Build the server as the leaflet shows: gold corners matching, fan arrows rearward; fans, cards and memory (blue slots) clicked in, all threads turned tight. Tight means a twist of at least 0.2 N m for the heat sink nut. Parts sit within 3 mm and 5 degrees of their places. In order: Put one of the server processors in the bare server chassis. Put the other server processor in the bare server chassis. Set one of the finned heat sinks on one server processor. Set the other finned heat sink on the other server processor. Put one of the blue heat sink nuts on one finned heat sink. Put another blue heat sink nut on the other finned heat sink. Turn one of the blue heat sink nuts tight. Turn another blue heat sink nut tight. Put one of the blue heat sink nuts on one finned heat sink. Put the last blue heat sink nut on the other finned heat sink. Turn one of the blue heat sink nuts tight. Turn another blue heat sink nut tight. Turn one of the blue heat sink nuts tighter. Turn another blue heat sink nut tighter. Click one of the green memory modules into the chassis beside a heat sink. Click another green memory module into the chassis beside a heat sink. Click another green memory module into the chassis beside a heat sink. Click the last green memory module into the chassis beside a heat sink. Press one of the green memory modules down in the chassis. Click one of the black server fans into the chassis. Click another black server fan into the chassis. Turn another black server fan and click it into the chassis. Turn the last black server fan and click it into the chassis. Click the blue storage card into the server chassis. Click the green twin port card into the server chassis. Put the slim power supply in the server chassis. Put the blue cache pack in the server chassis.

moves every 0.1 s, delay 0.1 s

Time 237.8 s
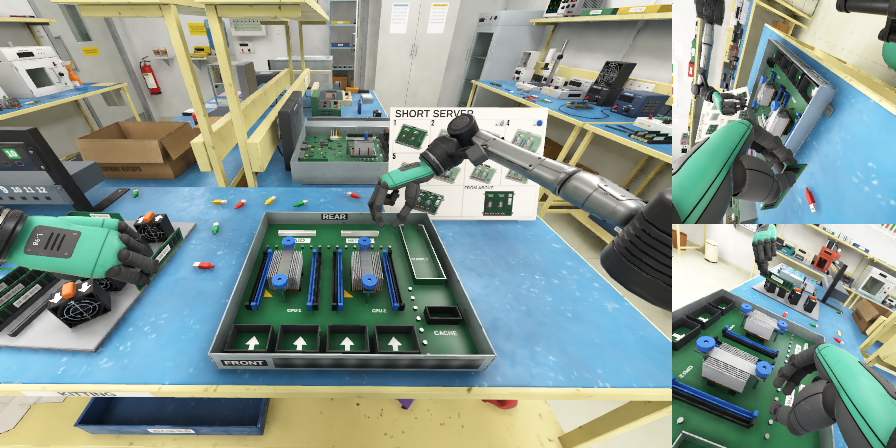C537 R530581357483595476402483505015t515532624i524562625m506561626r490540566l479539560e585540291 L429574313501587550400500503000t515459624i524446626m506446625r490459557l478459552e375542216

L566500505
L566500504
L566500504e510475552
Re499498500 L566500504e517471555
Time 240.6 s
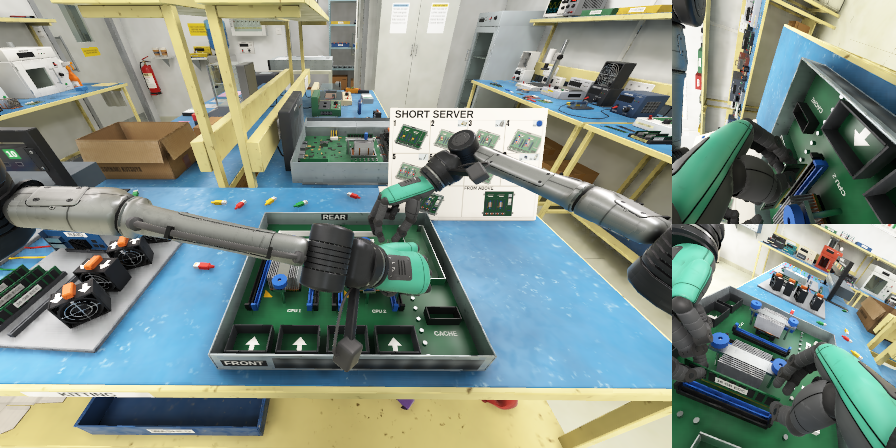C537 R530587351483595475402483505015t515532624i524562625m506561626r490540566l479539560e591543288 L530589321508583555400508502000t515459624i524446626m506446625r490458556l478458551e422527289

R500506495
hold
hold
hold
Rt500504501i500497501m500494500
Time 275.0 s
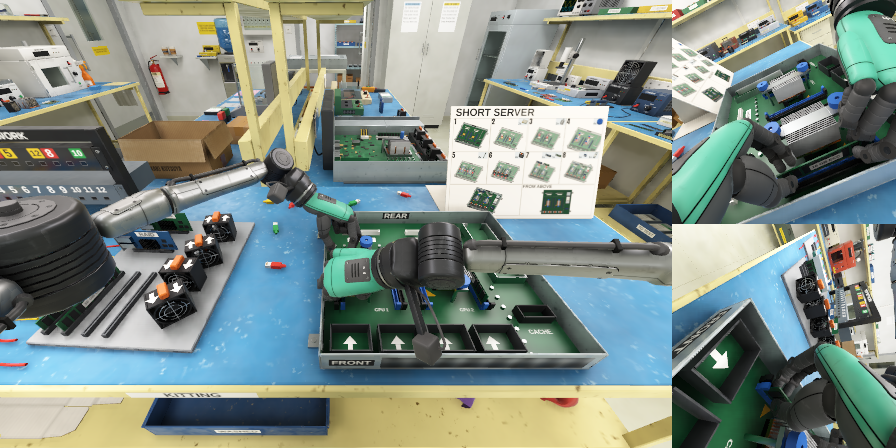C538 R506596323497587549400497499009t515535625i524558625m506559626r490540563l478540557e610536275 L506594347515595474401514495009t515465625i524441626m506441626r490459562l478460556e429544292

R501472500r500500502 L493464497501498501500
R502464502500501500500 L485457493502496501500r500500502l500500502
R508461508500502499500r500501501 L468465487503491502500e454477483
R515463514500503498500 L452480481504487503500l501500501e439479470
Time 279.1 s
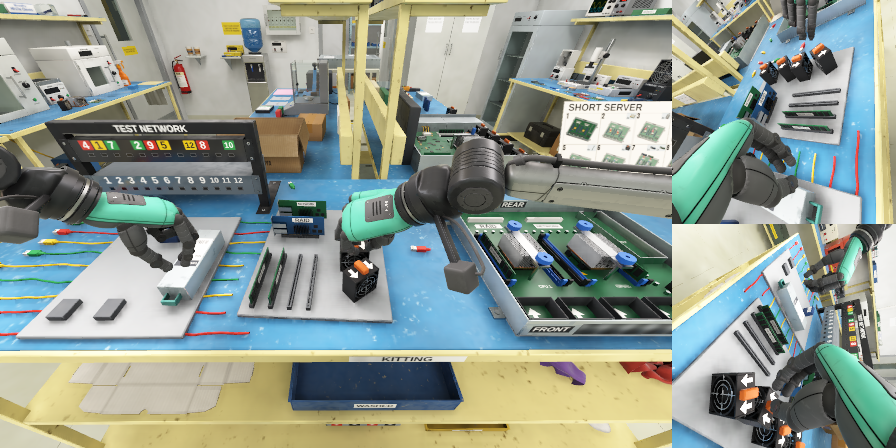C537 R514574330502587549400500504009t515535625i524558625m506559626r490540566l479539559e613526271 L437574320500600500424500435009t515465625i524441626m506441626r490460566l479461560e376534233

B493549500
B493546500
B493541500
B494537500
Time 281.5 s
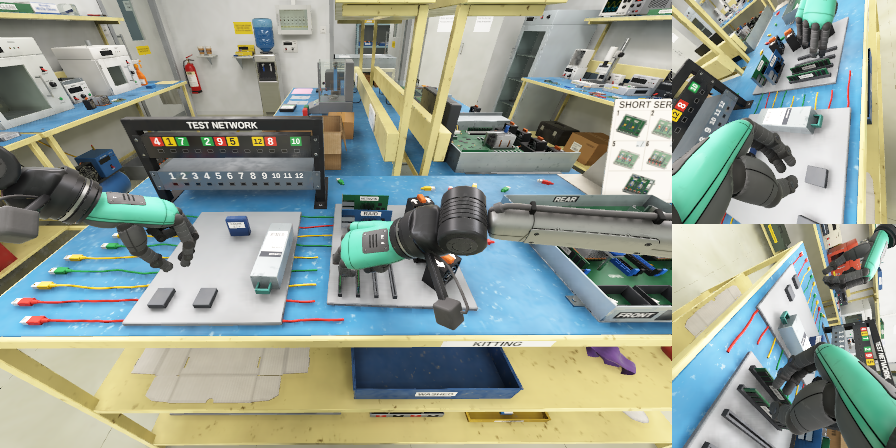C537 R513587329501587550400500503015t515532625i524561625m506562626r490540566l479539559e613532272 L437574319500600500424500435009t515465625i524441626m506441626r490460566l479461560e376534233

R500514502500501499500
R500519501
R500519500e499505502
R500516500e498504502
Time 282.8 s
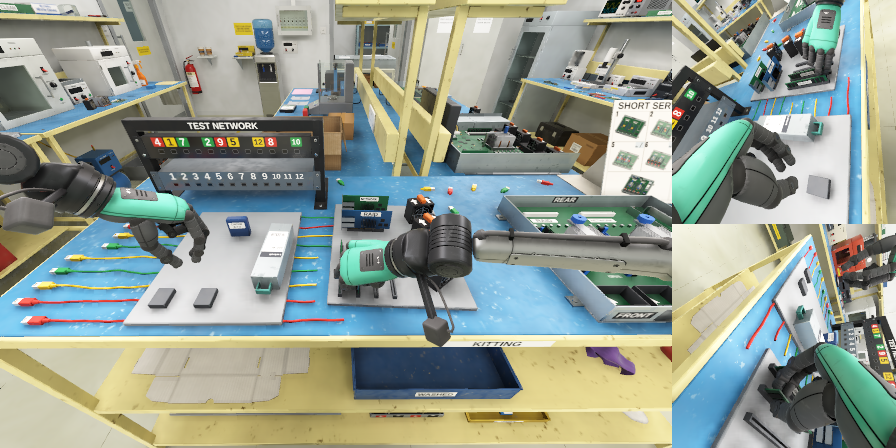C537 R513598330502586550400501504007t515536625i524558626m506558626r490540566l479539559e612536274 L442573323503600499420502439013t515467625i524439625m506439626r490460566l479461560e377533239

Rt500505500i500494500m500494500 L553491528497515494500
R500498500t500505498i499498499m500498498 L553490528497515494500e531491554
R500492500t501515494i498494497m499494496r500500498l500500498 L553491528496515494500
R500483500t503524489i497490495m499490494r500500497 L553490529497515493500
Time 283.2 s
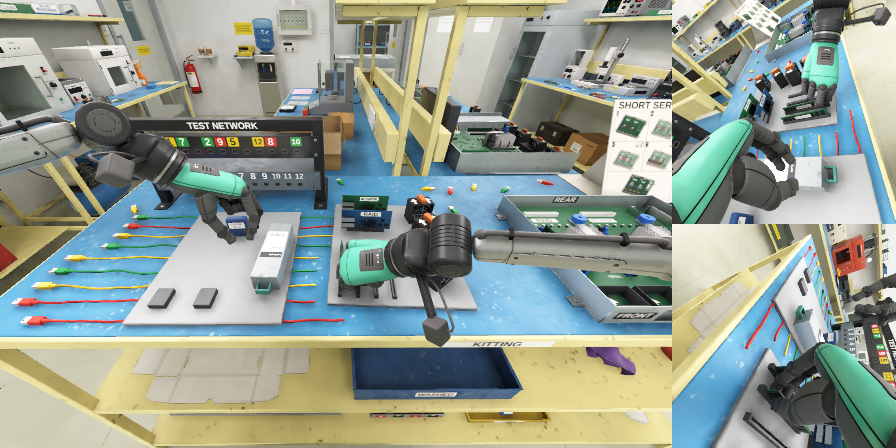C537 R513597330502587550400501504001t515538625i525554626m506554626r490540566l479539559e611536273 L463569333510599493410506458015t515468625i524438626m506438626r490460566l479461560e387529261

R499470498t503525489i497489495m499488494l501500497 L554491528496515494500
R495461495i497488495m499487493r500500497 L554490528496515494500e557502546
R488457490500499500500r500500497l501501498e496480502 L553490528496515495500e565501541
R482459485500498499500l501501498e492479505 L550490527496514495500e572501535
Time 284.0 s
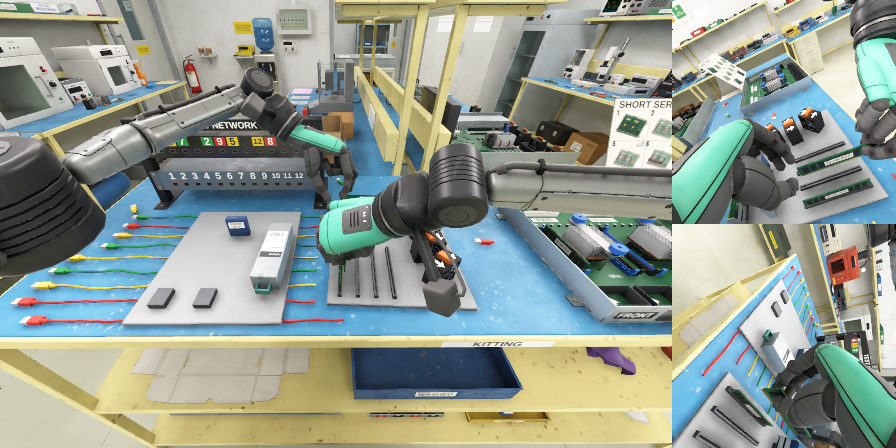C538 R505573323502587550400501501000t515540624i523554625m504554625r491540559l479540554e608524275 L503562354519595474402518494015t515468625i524438626m506438626r490460566l479461560e435530293

hold
hold
Ri497487494r499501499l500501499
hold
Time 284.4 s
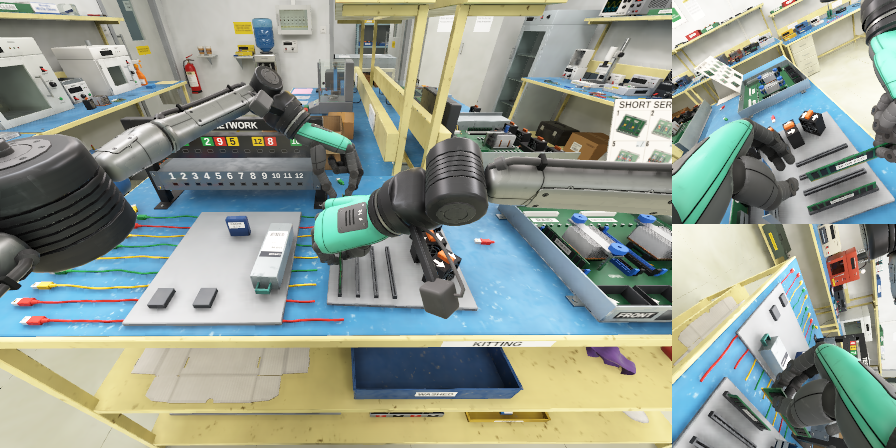C538 R504572322501586550400501501000t515540624i523554625m504554625r491541557l479541552e608524275 L505561355518595474402518496015t515468625i524438626m506438626r490460566l479461560e440530294

hold
Rr500501499 L500500500
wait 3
B500498500
B501494500
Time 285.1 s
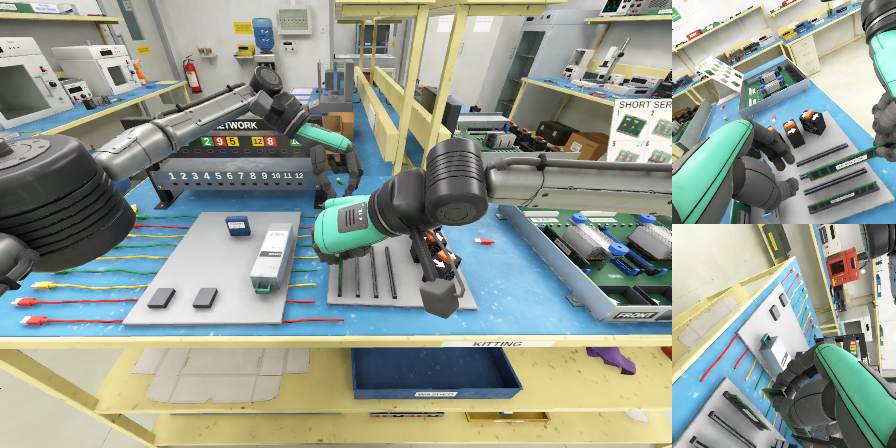C538 R504572322501586550400501501000t514540624i523554625m504554625r490542556l478542551e608524275 L505562355518595474402518496015t515468625i524438626m506438626r490460566l479461560e440530294

B502488500
L502500500 B502481500
B503474501
B504467501
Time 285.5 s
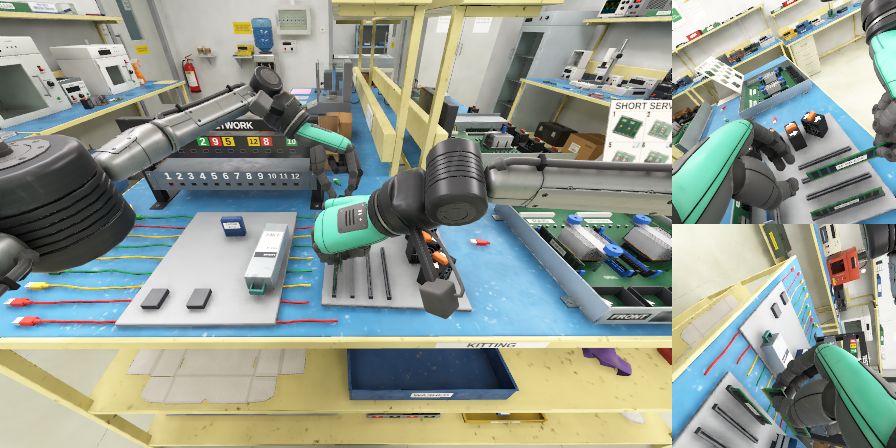C538 R504572322502586550400502501000t514540624i523554625m504554625r490542556l478542551e609524275 L505562355518595474402518496015t515468625i524438626m506438626r490460566l479461560e440530294

B505462501
B505456501
B506451501
B507446501
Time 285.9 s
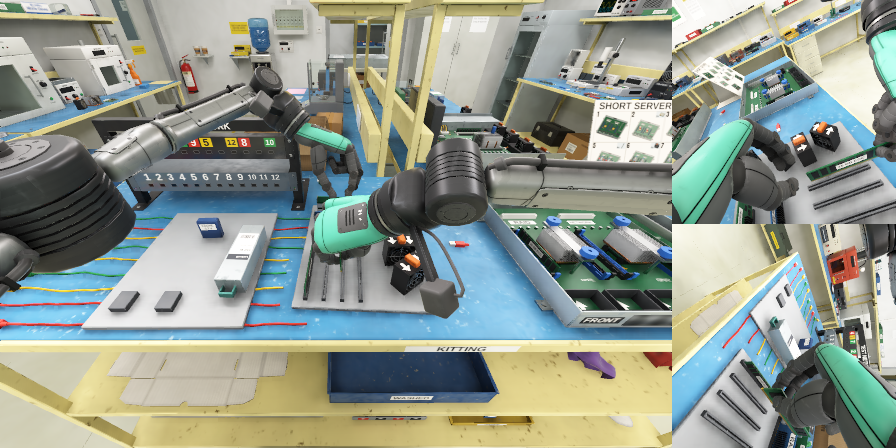C538 R504572322501586550400501501000t514540624i523554625m504554625r490542556l478542551e608524275 L505562355518595474402518496015t515468625i524438626m506438626r490460566l479461560e440530294

Rt502524490r500501499 B507442501
B508437501
B508434501
B509431501
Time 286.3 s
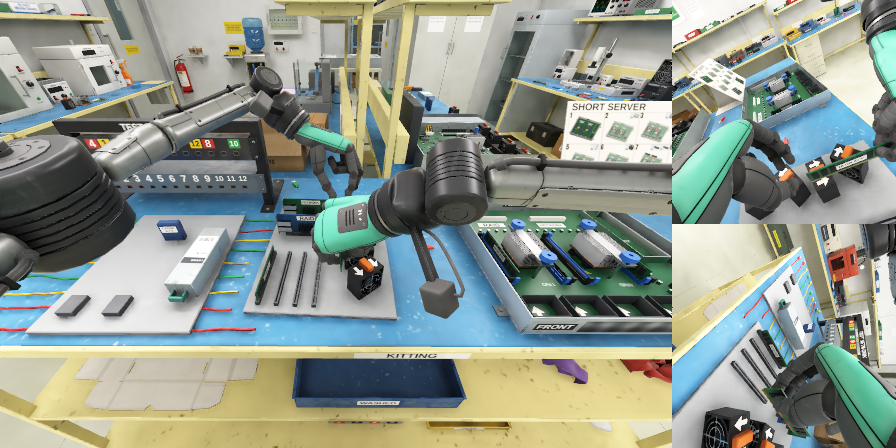C538 R504572322501586550400501501000t514540624i523554625m504554625r490543556l478542551e608524275 L505562355518595474402518496015t515468625i524438626m506438626r490460566l479461560e440530294

B509429501
B509427502
B509426502
B509426502
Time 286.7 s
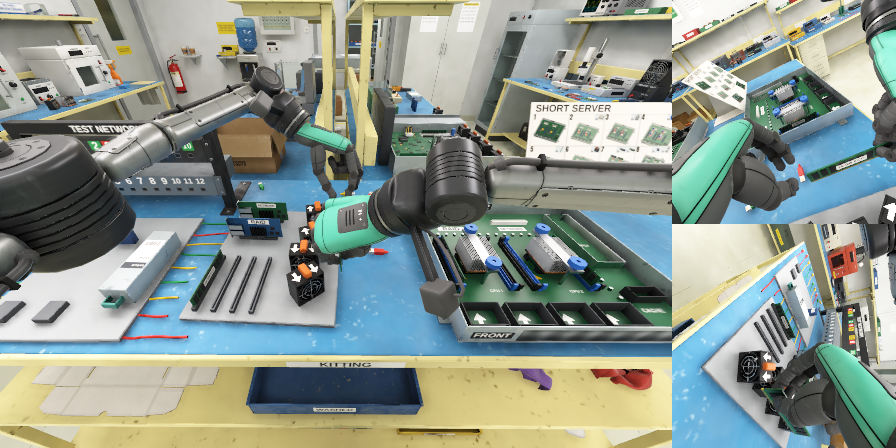C538 R504572322501586550400501501000t514540624i523554625m504554625r490543556l478542551e608524275 L505562355518595474402518496015t515468625i524438626m506438626r490460566l479461560e440530294

B509426501
B509427501
B509428501
B509430501
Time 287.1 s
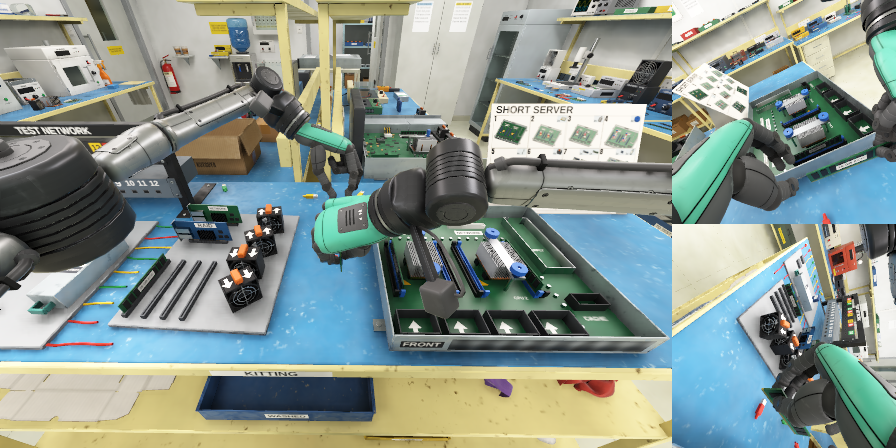C538 R504572322501586550400501501000t514540624i523554625m504554625r490543556l478542551e608524275 L505562355518595474402518496015t515468625i524438626m506438626r490460566l479461560e439530294

B508432501
B508436502
B507440502
B507444501
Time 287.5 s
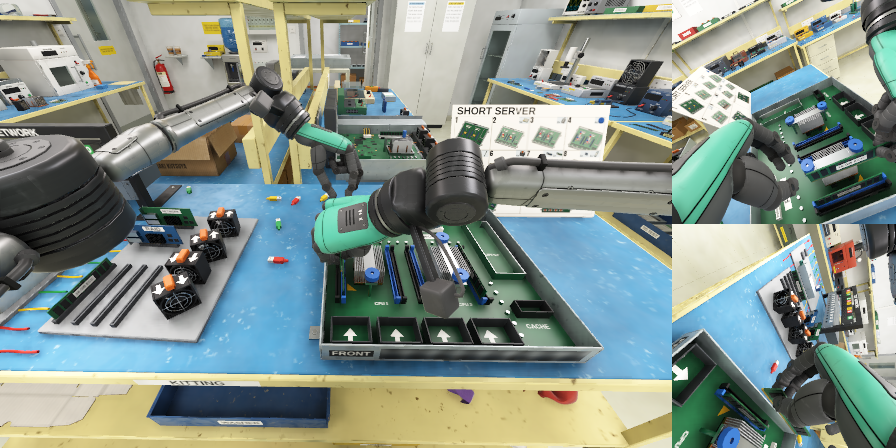C538 R504572322501586550400501501000t514540624i523554625m504554625r490543556l478542551e608524275 L505562355518595474402517496015t515468625i524438626m506438626r490460566l479461560e439530294

B506449501
B506454501
B505459501
B505465500
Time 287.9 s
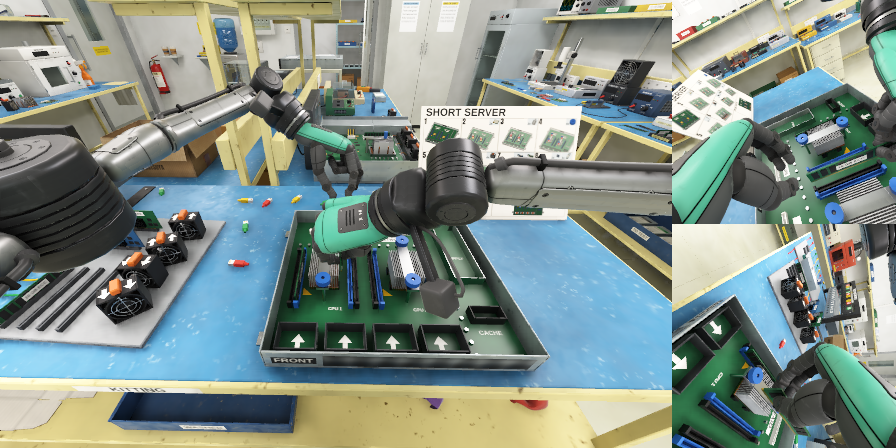C538 R504572322501586550400501501000t514540624i523554625m504554625r490543556l478542551e608524275 L505562355518595474402517496015t515468625i524438626m506438626r490460566l479461560e439530294

B504472500
B503478500
B501485501
B501491500
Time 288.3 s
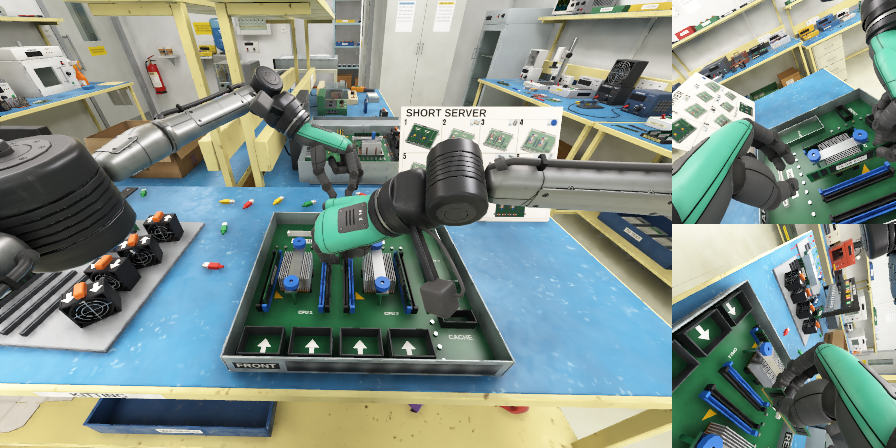C538 R504572322501586550400501501000t514540624i523554625m504554625r490543556l478542551e608524275 L505562355518595474402517496015t515468625i524438626m506438626r490460566l479461560e439530294

hold
hold
hold
R501512498500499501500 L502512499
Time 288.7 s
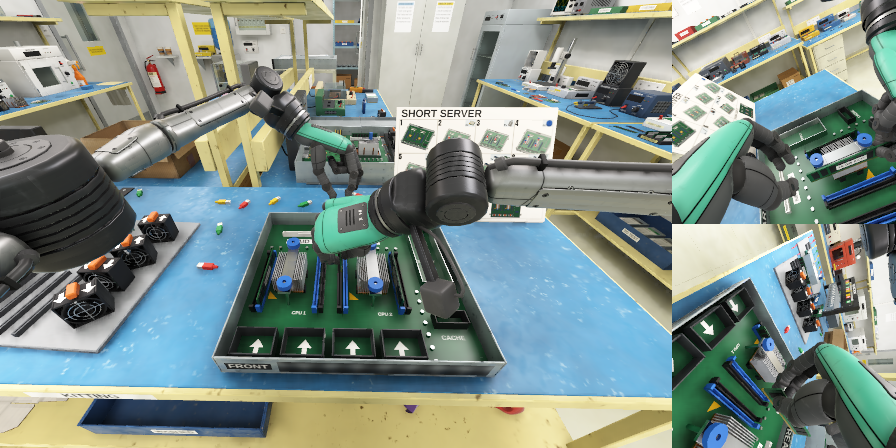C538 R504572322501586550400501501000t514540624i523554625m504554625r490543556l478542551e608524275 L505562355518595474402517496015t515468625i524438626m506438626r490460566l479461560e439530294

R504524496501498502500 L505525497
R506533495501498503500 L507535496500501500500
R506533496501498503500 L507535497
R504527496501498503500 L506529498
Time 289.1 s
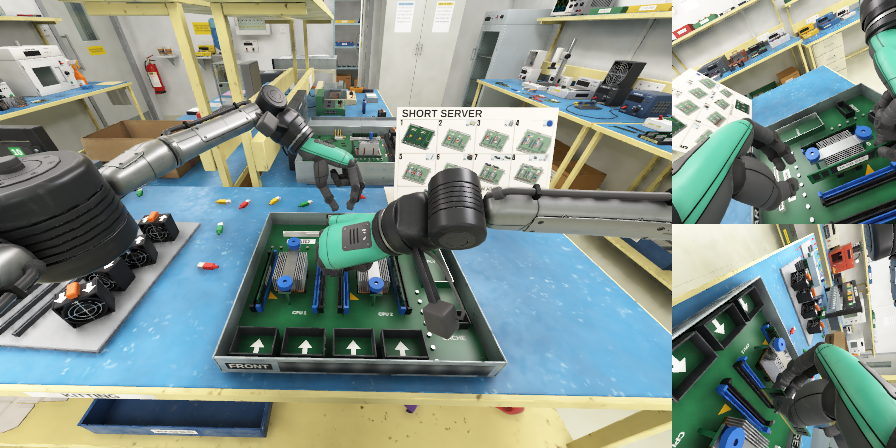C537 R505580321498586551400499499000t514540624i523554625m504554625r490543556l478542551e610529274 L506570354518595474402518496015t515468625i524438626m506438626r490460566l479461560e438535294

R503519497 L504520498
R501509498500499501500 L502510498
hold
R500500500
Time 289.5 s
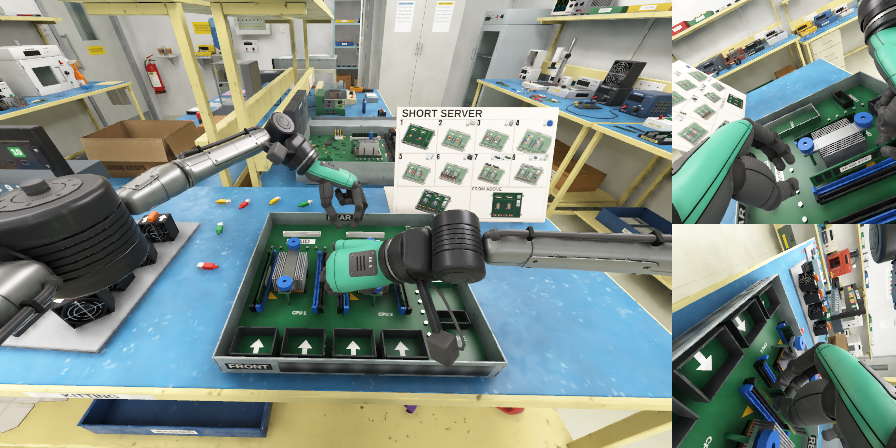C538 R506589320495586552400496496000t514540624i523554625m504554625r490543556l478542551e612534272 L508579353518595474402518497015t515468625i524438626m506438626r490460566l479461560e439539294

hold
L500500499
R502501500501501501500 L500504494
R503503500502501502500 L499510489e485501499
R502503499 L499514484
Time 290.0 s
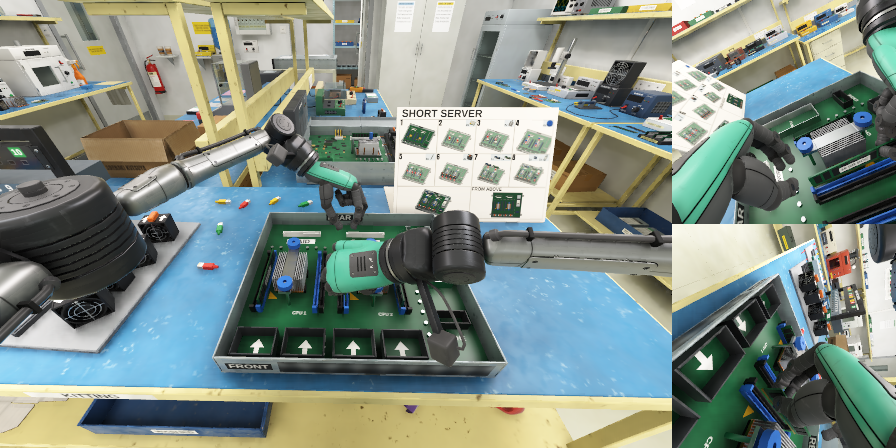C538 R507589320494585552400496496000t514540624i523554625m504554625r490543556l478542551e613534272 L508580353518595474402518497015t515468625i524438626m506438626r490460566l479461560e437540294

L499515482500501500500
L500515485
L500512490
L500506495
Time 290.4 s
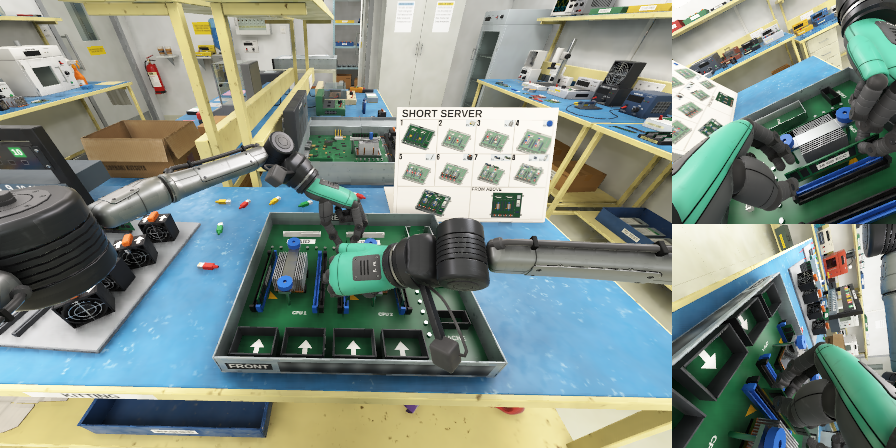C537 R507590320494585553400494497000t514540624i523554625m504554625r490543556l478542551e613535271 L508586346517595474402517498015t515468625i524438626m506438626r490460566l479461560e430542292

hold
hold
Lt500496500i500503500m500504500
Lt500494500i500505500m500506500
Lt500494500i500506500
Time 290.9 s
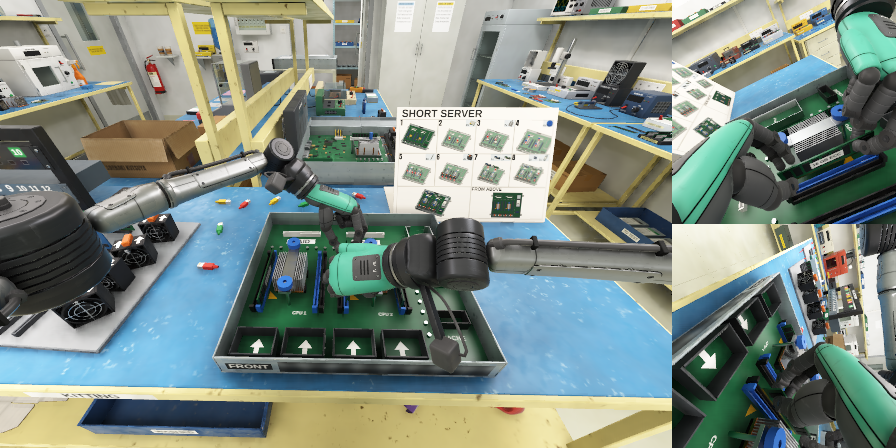C538 R507590320494585553400494497000t514540624i523554625m504554625r490543556l478542551e613535271 L508588345518595474402517498014t515468625i524439626m506439626r490460566l479461560e429542292

Rt501524489 Lt500494500i500506500m500506500
Lt500495500i500506500m500506500
Lt500498499m500503499
L500500499t501489496i499505498m500504497r500500499l500500499
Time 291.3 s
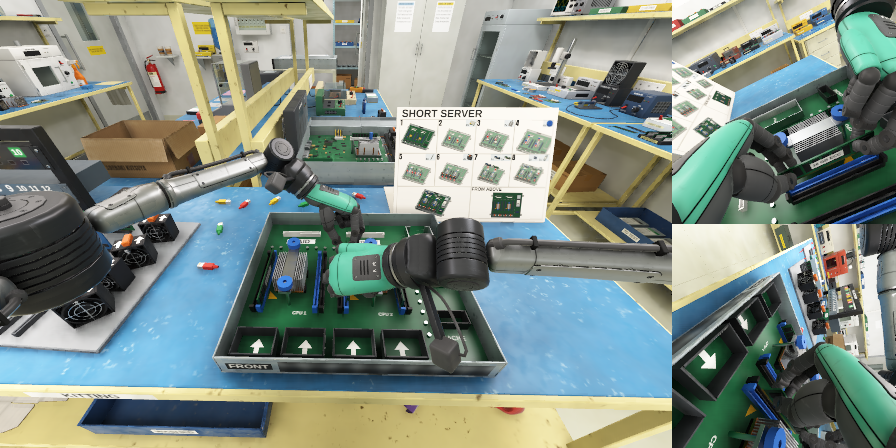C538 R507590320494585553400494497000t513540624i523554625m504554625r490543556l478542551e613535271 L508588345518595474402517498002t515462625i524445626m506445626r490460566l479461560e429542292

Lt502479491i498508495m499508494r500500497l500500497
Lt503473487i497511494m499511493
Lt503475489m499511494r500500497
Li497512495r500500497l501499498
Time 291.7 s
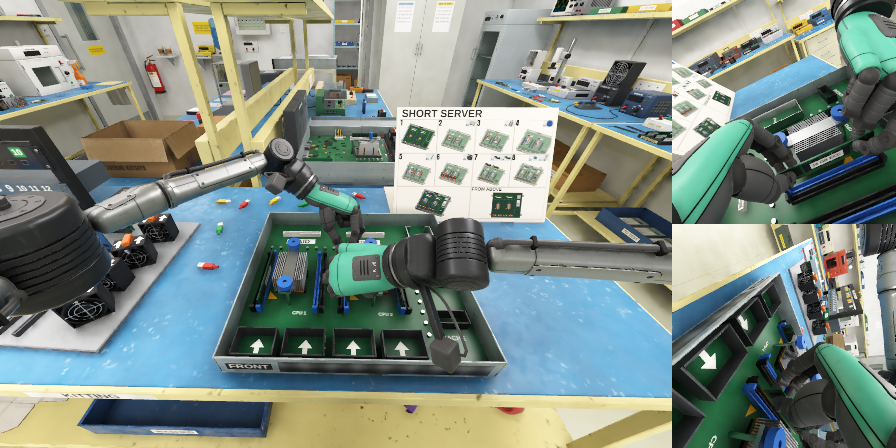C538 R507590320494585553400494497000t513540624i523554625m504554625r490543556l478542551e613535271 L508588345517595474402517498000t515460624i524446625m506446625r490460564l479461557e429543292

Lr500500497l501499498
Lr500500497l501499498
Lr500500497l500500498
hold
Lr500499497l500500498
hold
R500500500
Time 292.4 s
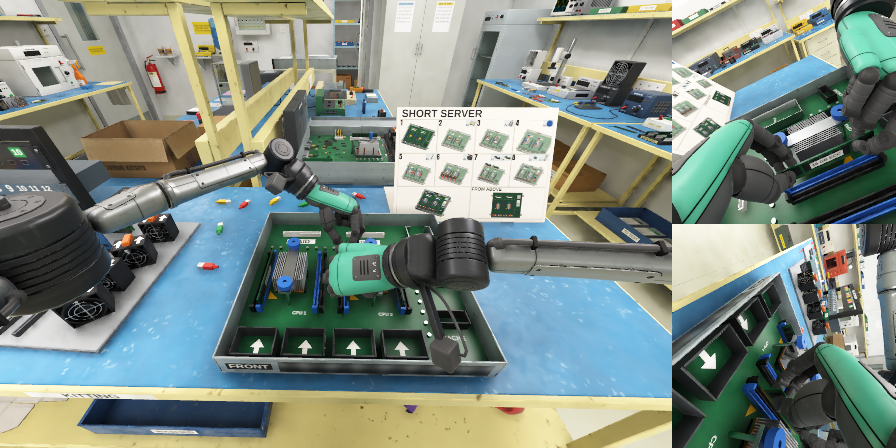C538 R507590320494585553400494497000t513540624i523554625m504554625r490543556l478542551e613535271 L508588345517595474402517498000t515460624i524446625m506446625r491460558l479460553e428543292

R500503501 L500502500r499499499l500499498
R500505501500500501500 L499505500
R500508500 L499509500
R500509500 L500509500r500498499
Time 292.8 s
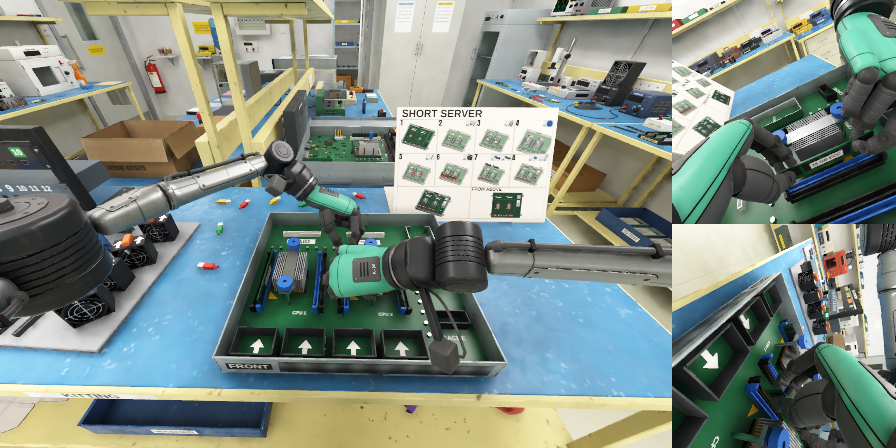C538 R507591320493585553400494497000t513540624i523554625m504554625r490543556l478542551e613536271 L508590345518595474402517498000t515460624i524446625m506446625r490459556l478459551e429543292

R500508500 L500508499
R500505500 L500506499
R500504501 L500506500
L500504500499500501500
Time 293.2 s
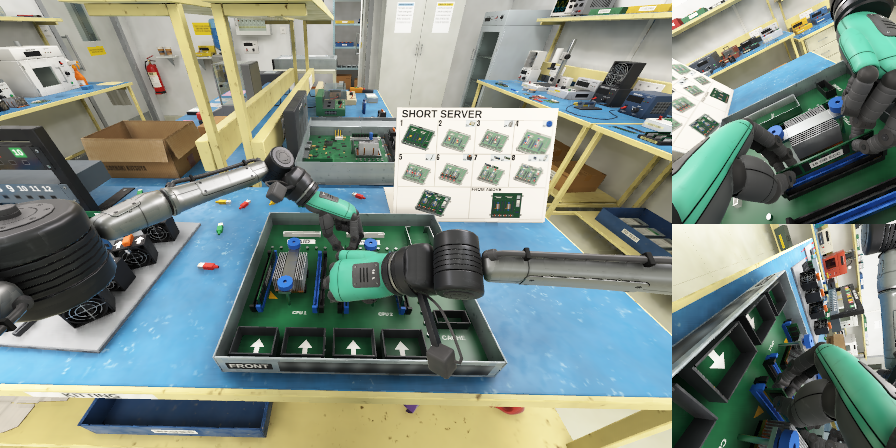C537 R507594320493584553400493497000t513540624i523554625m504554625r490543556l478542551e613537271 L508592345518595474402518497000t515460624i524446625m506446625r490457556l478459551e429545292

hold
hold
R500501500 L500502500
R500502501 L500503500
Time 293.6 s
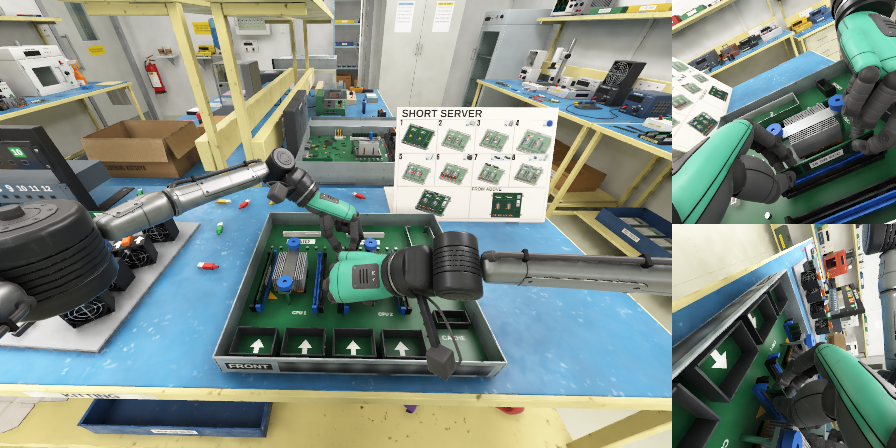C537 R507595320493585553400494497000t513540624i523554625m504554625r490543556l478542551e613538271 L508593345517595473401517497000t515460624i524446625m506446625r490457556l478459551e429545292

R500504501 L500505500i496513494
R500506500e499500501 L500506499
R500507500e499500501 L500507499
R500509500t503523490m501487493 L500509500
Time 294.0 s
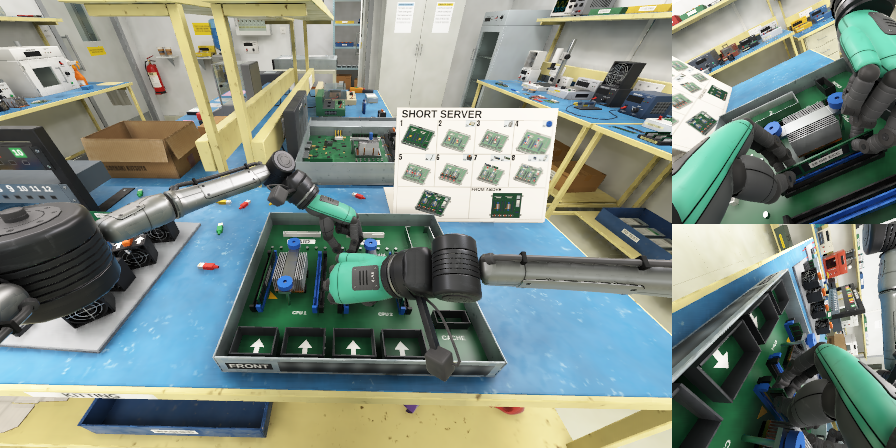C537 R507596321493584553400493497000t513540624i523554625m504554625r490543556l478542551e613538272 L508594345517595473401517497000t515460624i522446625m506446625r490457556l478459551e430546292

R501512500 L500510500
R501513500 L501511500
R500508501
Rt504524490m499489494
